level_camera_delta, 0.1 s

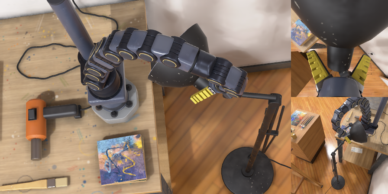R 9 1243 470, -39 84 37, 68 0 73, 85. Camera 2437, -12 94 33, 99 13 0

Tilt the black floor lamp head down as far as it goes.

R497509504501500500460
